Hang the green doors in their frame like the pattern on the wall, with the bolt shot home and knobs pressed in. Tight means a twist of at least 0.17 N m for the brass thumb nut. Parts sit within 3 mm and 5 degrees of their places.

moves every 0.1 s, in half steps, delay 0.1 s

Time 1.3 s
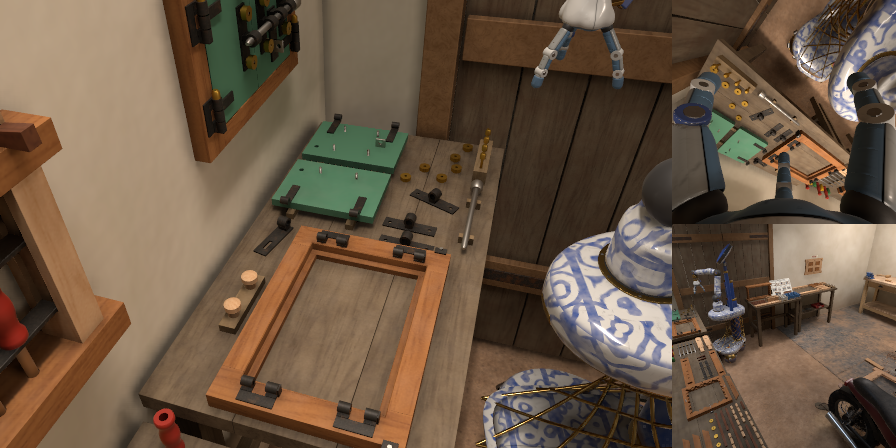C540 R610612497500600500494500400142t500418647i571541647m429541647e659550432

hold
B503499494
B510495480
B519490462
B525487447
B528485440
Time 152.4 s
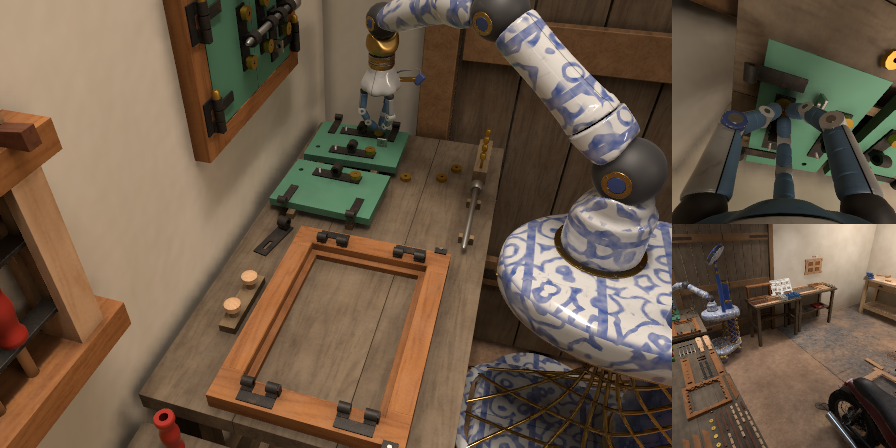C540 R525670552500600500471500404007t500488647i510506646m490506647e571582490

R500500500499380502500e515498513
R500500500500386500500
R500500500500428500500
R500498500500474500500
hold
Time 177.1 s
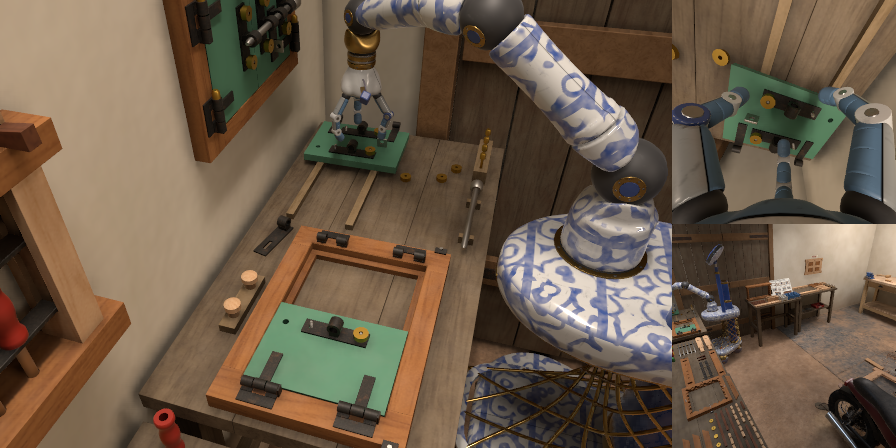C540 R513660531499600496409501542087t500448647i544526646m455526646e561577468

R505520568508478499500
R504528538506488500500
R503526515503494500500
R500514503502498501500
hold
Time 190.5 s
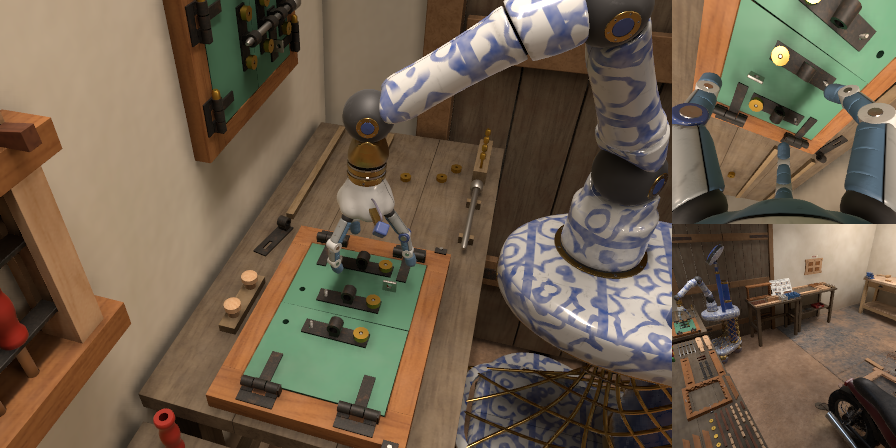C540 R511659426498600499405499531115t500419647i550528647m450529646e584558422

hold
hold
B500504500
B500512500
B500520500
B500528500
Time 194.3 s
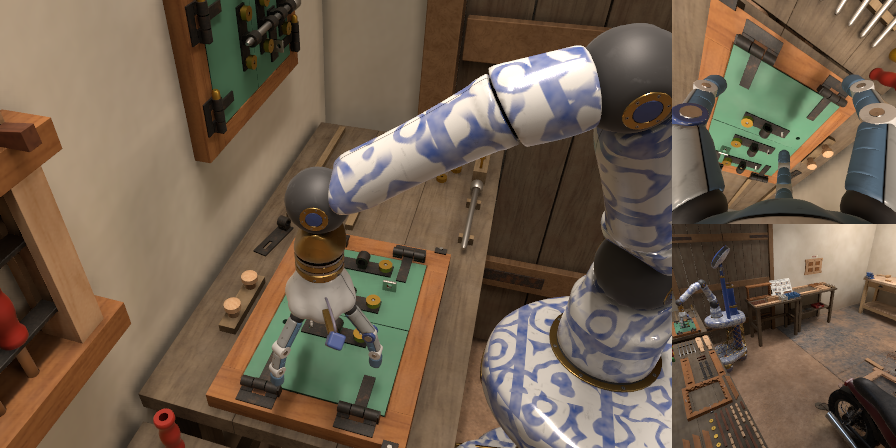C540 R497655377498600499404498529128t500428647i562536647m438536647e570555371

R556500594501494498500t500506500i491495500m510494500
R556500594501492498500t500506500i491495500m510494500
R556498594501492498500t500505500i491495500m510494500
R555498595501494498500t500506500i491495500m510494500
R556500594501494498500t500507500i491494500m510494500
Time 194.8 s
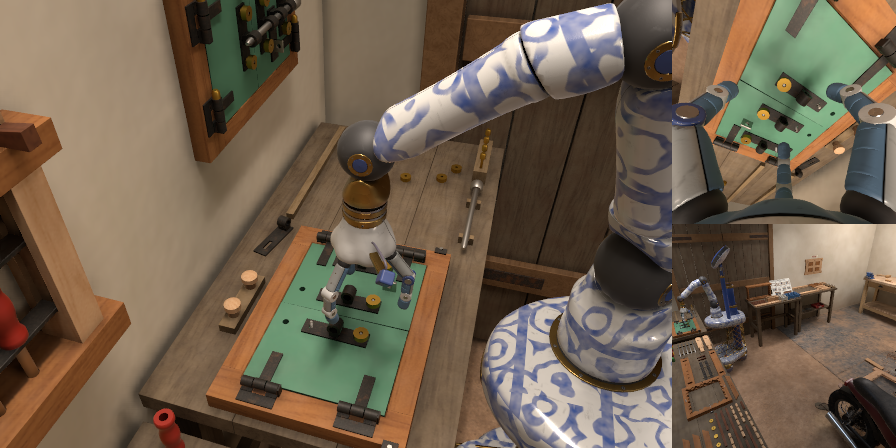C540 R511655400498600499403498523103t500437647i551530647m451528647e578551380

R555500593501494498500t500508499i491494499m510494499
R555498595501494498500t500508500i490494499m510494495
R555500595501494498500t500509500i490494494m510494491
R553500594501494498500t500509500i490494490m511494487
R553498594501494498500t500509499i489494488m510494491
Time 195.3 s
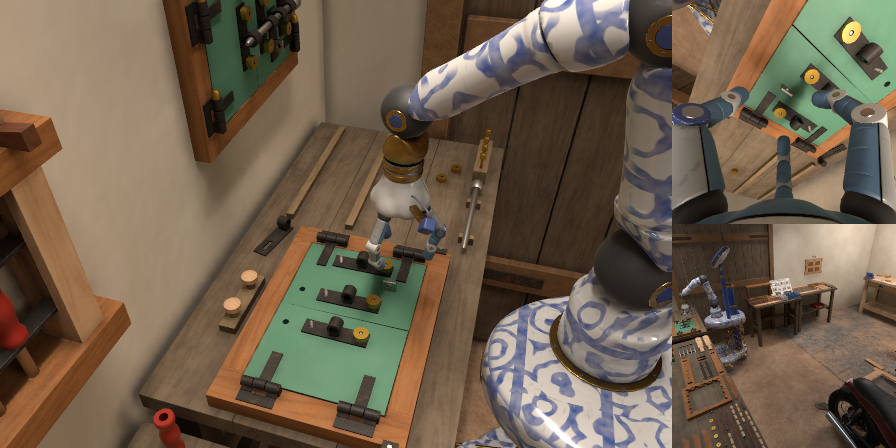C540 R526655425499600499402499518070t500449647i536520643m467519640e585549387

R555500595501494498500t500511493i490495491m510495494
R556500594501494498500t500512489i490495495m509495498
R553500594501494498500t500512487i491495498m505497499e474508515
R553500594501494498500t500511492i495497500m504497500e466510518
R553500594501494498500t500508496i496497500m503498500e464512527
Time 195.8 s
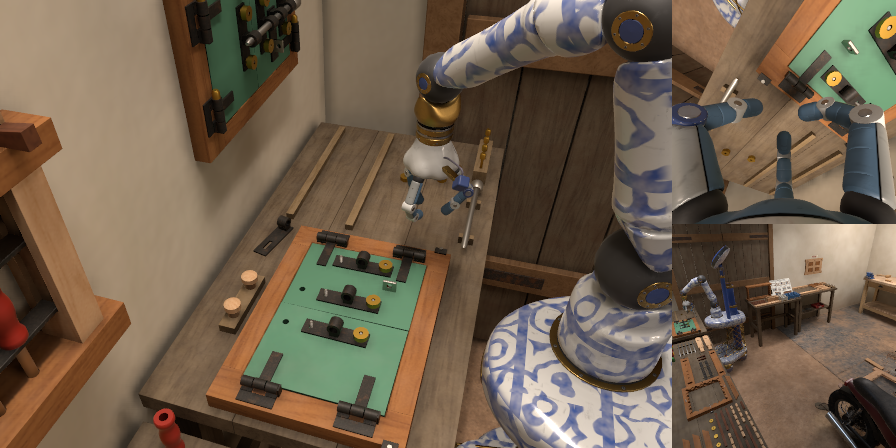C540 R542655452499600499401499511036t500469633i520512633m480511632e580551393

R556500594501494498500t500506499i497498500e464514535
R555500595503494500500t500505500e466518542
R555500595503494500500t500505500e468520549
R556500594501494498500t500502500
R555500595501494498500t500504498i495497497m505497497
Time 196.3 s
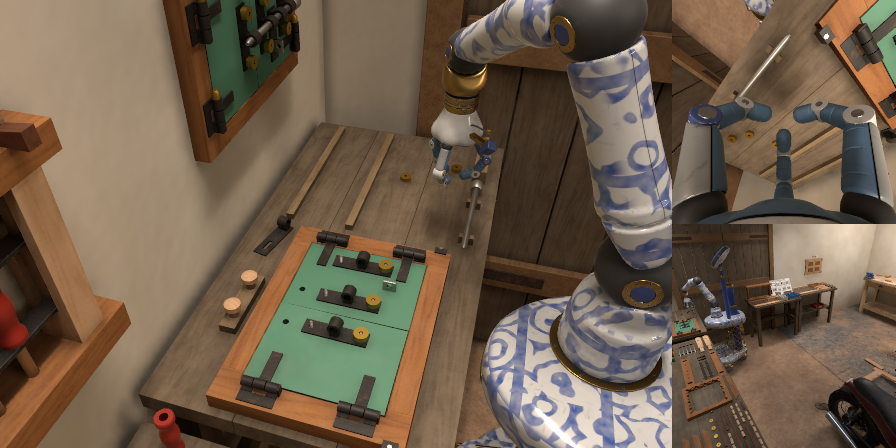C540 R556655475499600499400500506026t500477633i517510633m482510632e572554403

R555500595503494500500t500502500i500501500m501500500
R556500594503492500500t500503499i497498498m503498498
R556500594t500501501i502501501m498501501
R553500594500494500500m498501501e498542575
R552510590500494500500e503548576
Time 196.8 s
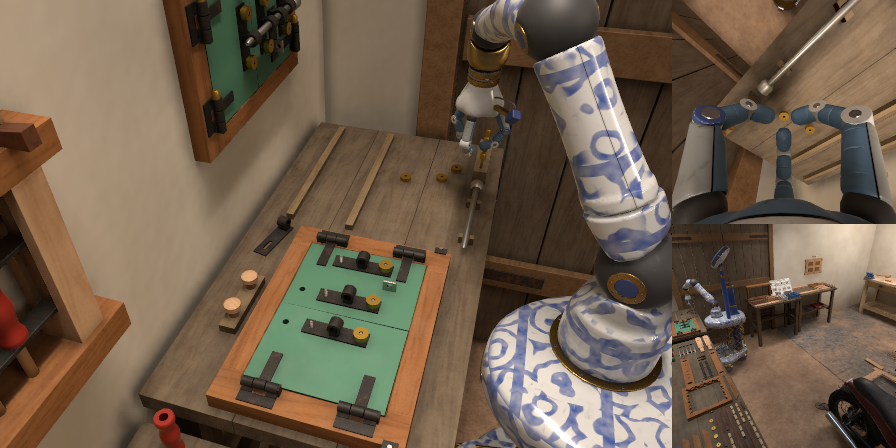C540 R571655500500600499400500501021t500480632i516509631m484509631e569563422

R549522584503494500500e508548573
R537540561503496500500
R521554534
R508548515
R502532504
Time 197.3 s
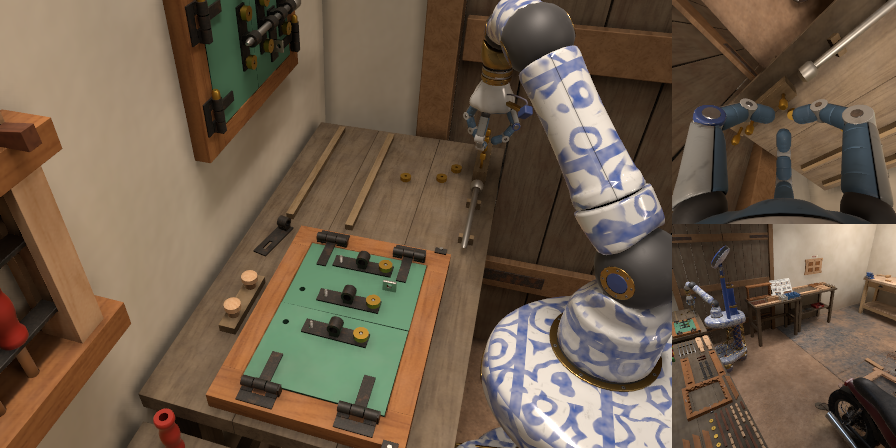C540 R581664516500600499400500496023t500480632i517510632m483510632e570575440

R500516500
hold
hold
hold
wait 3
R498514499
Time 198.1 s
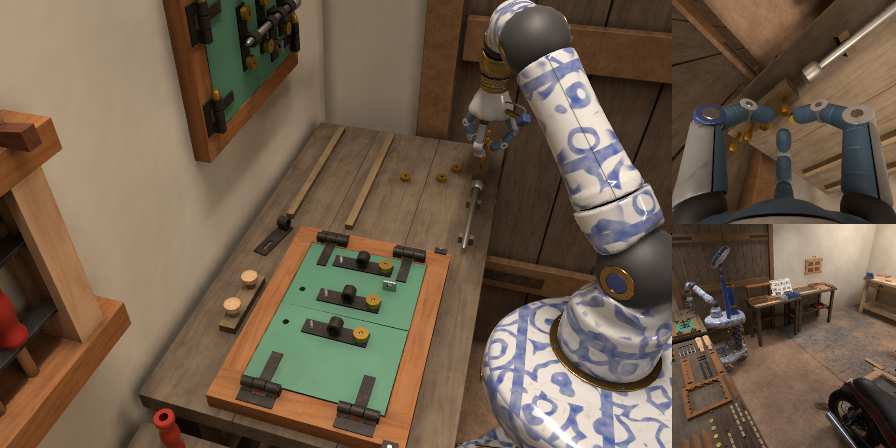C540 R581667516500600500400500497023t500480632i517510632m483510632e570576441

R500526497
R501528498
R500520500
R500512500
R500504500500498500500
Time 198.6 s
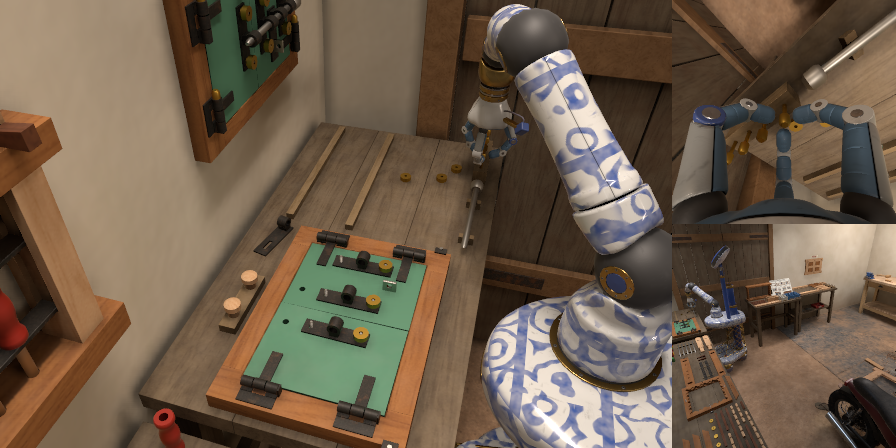C540 R581673516500600500400500497023t500480632i517510632m483510632e570578442

hold
hold
Rt500503500i498499500m502499500
Rt500505500i496498500m504498500
Rt500505500
Rt500504500i496498500m504498500
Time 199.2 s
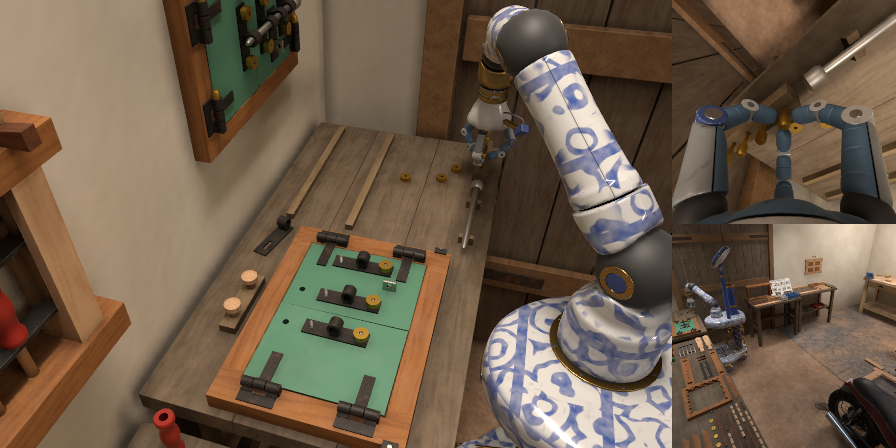C540 R581673516500600500400500496018t500484633i515509632m485509632e570578442

Rt500504500i496498500m504498500
Rt500504500i496498500m504498500
Rt500504500i496498500m504498500
Rt500500499i499499499m502499499
Rt500502497i496497496m504497496
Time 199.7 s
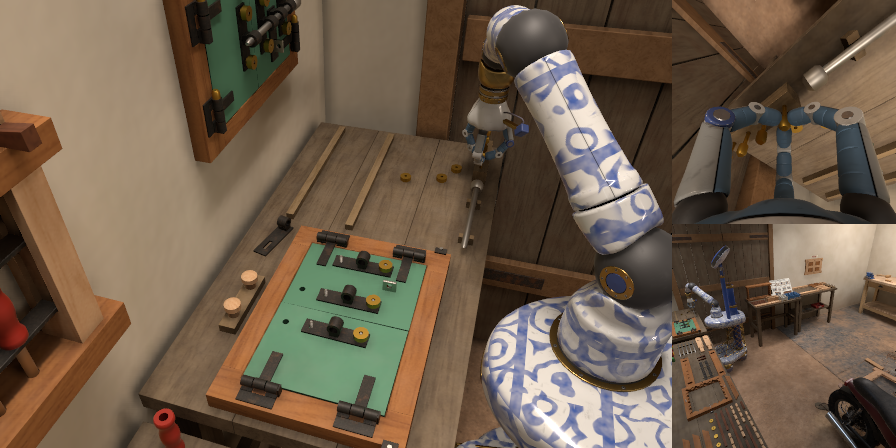C540 R581673516500600500400500496009t500488633i511507633m489507633e570578442

Ri495497495m505497495
Ri495497496m504497496
Rt500503498i496498497
Ri496498498m504498498
hold
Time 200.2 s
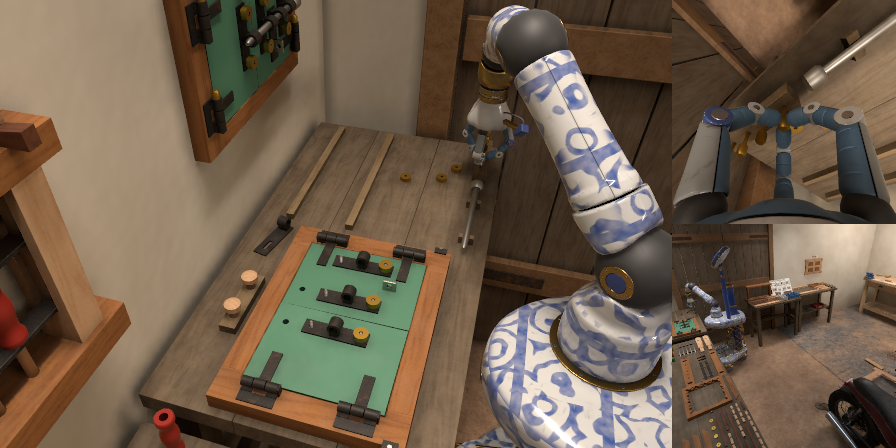C540 R581673516500600500400500496009t500488632i511506631m489506631e570578442

hold
R500478500
R500454500
R498442499m503498498
R497438497t500502499e501480480
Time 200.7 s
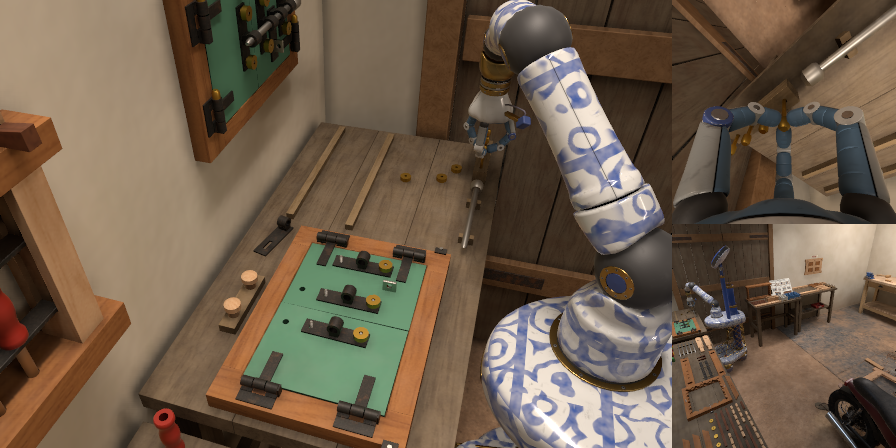C540 R581667516500600500400500496009t500488632i511506632m489506632e570576441

R489432482500498497500e496474468
R477432462498494496500e494464452
R461456435498490493500e486460437
R450484414497488492500
R442498405495488490500
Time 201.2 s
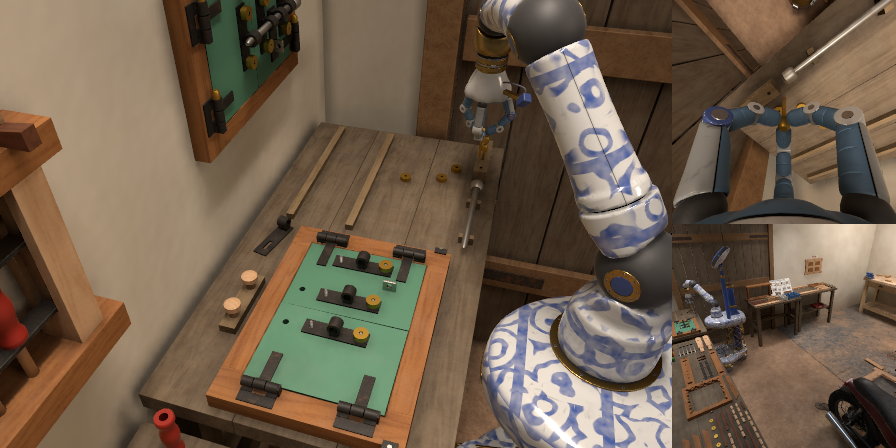C540 R575652506504600500401504491009t500488632i511506632m489506632e569568430

R442500405494486489500
R442502405494486489500
R444502403494486489500
R444500403494486489500e496480438
R442500405492486491500e497484442
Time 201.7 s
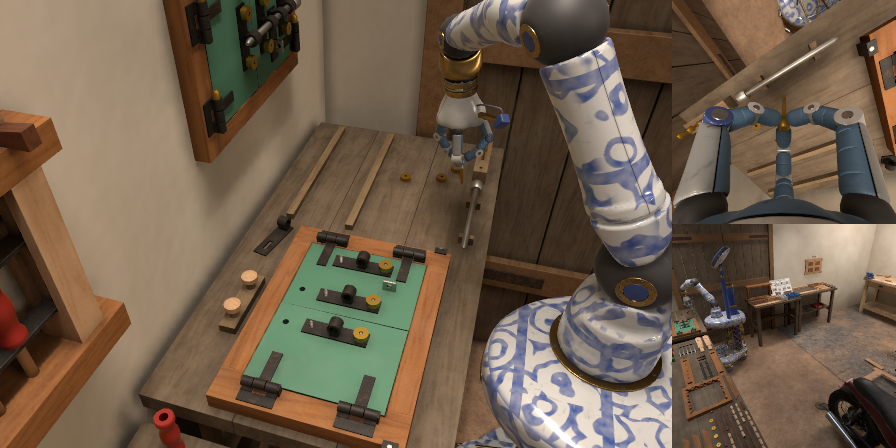C540 R558653478514599496404513477009t500488632i511506632m489506632e567558408

R441500404492486491500e501486448
R444500403492486491500e502490454
R445500405492488491500
R442500405492488491500
R444500406492486491500
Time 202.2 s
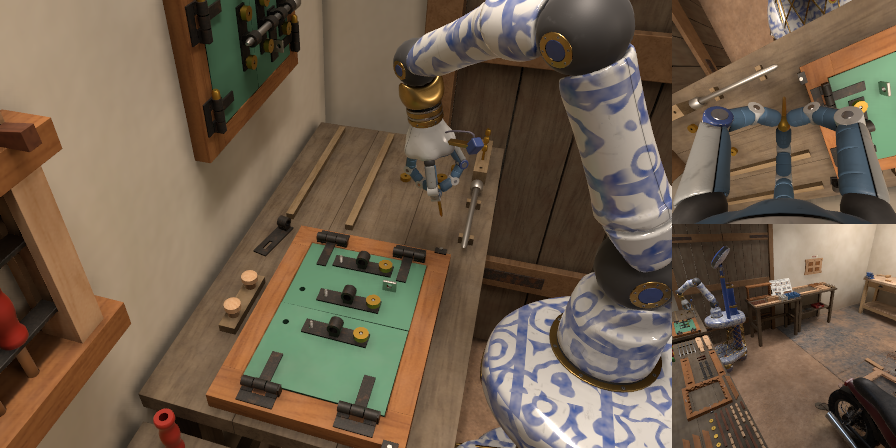C540 R545653455523597493408519466009t500488632i511506632m489506632e567555397

R444500406492486491500
R444500406491488492500
R444500403491488492500
R444502406491488492500e475512468
R442502405491488492500
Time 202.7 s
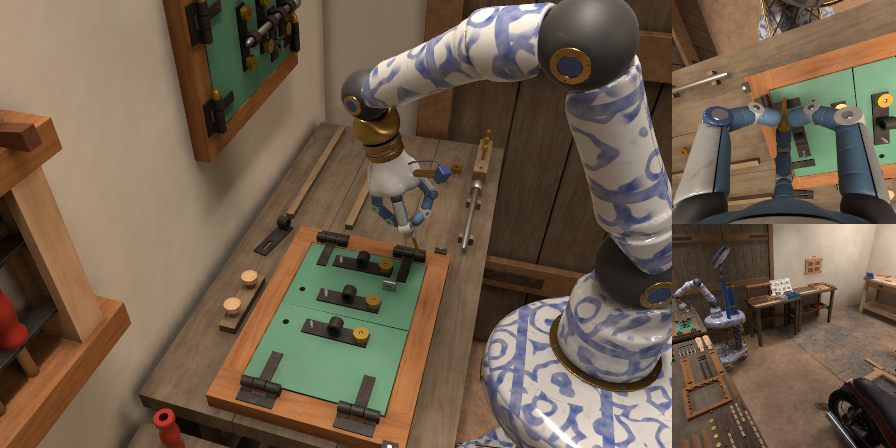C540 R530653430532594491415524453009t500488632i511506632m489506632e565556389

R442500405491488492500
R444500406489488491500
R444500406489488491500
R444502406491488492500
R444502406490488494500
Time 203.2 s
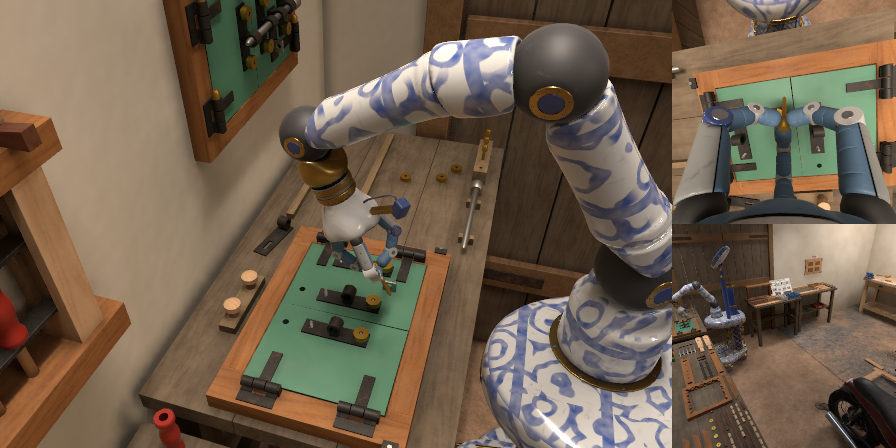C540 R514653404541591488423527442009t500488632i511506632m489506632e557561381

R444502406488488492500e457534470
R442504405488488492500e454540468
R445512410490490494500e453544472
R462538438493492496500
R479564466494496498500
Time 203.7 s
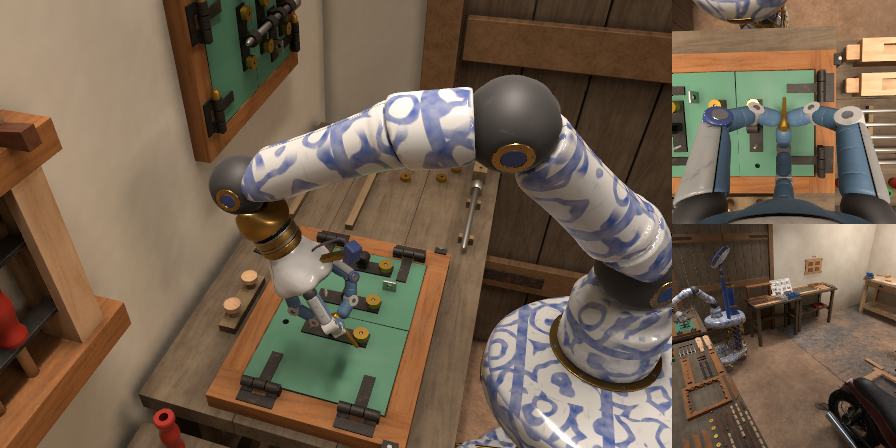C540 R500655380548586486432527432009t500488632i511506632m489506632e545570374

R488564487497500500500
R489550501500500506500
R483534507502500510500
R479526509504500514500
R478520507506500518500
